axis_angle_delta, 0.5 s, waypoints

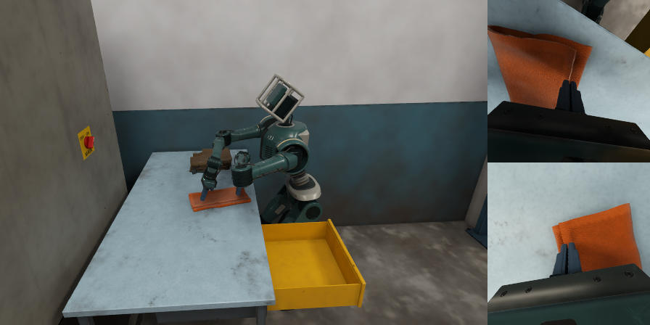R 495 128 859, 35 6 -94, 16 -99 -1, 2. L 303 102 861, 15 2 -99, -15 99 -1, 2. Base. Camera 448 1542 1686, -11 -91 -41, -99 13 -1

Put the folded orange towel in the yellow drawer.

right position: 0.6 -1.5 0.1; gripper: 4.0
left position: -0.6 -2.0 0.0; rotation: -0.56 0.83 0.00 0.9; gripper: 4.1
base: 0.0 0.0 0.0
